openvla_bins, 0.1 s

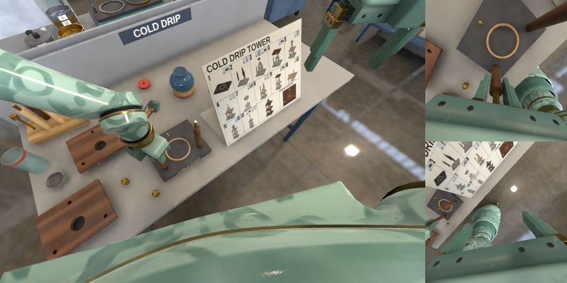R 234 -143 293, 0 46 89, 100 -6 3, 110. L -165 44 487, 1 46 89, 88 42 -22, 26. Base. Camera 1293, 0 -46 -89

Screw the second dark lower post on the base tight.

128 128 128 128 128 128 255 128 128 128 128 128 128 79 128 128 128
